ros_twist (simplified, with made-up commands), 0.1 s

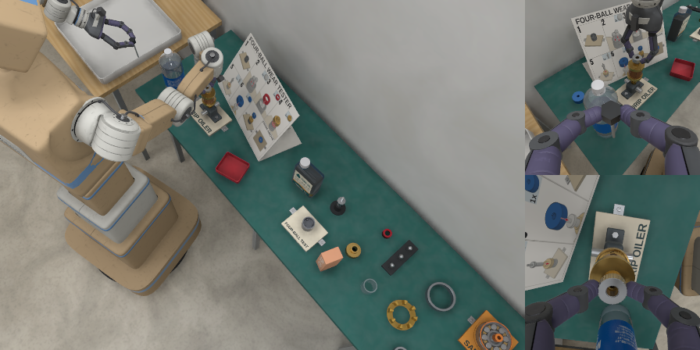R 474 -170 920, 0 0 -100, -99 16 0, 23, tips 0 -20 145, 0 19 146. L 405 89 1064, 43 -69 -58, -85 -52 0, 13, tips 0 14 146, 0 -16 146. Base. Camera -211 -814 2274, 35 19 -92, 56 -83 3

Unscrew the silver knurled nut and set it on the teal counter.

right_twist: {linear: {x: 0.000, y: 0.000, z: 0.016}, angular: {x: 0.00, y: 0.00, z: 0.00}}
right_gripper: {position: 0.008}
right_thumb: {thumb_x: 0.000, thumb_y: 0.000, thumb_z: 0.000}
right_index: {index_x: 0.000, index_y: 0.000, index_z: 0.000}
left_twist: {linear: {x: 0.000, y: 0.000, z: 0.000}, angular: {x: 0.00, y: 0.00, z: 0.00}}
left_gripper: {position: 0.000}
left_thumb: {thumb_x: 0.000, thumb_y: 0.000, thumb_z: 0.000}
left_index: {index_x: 0.000, index_y: 0.000, index_z: 0.000}
cmd_vel: {linear: {x: 0.000, y: 0.000}, angular: {z: 0.00}}
